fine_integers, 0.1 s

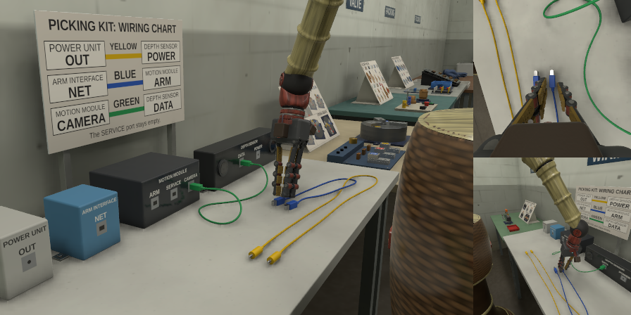R 535 -341 37, -4 30 -95, 96 -26 -12, 25. Base. Camera 95 666 405, 48 -84 -25, -87 -50 1
53547,-34092,3691,-22892,-17231,-2228,2451,0,0,0

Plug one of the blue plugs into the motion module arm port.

53624,-33888,2771,-22945,-17277,-2208,2329,-1,-3,-1
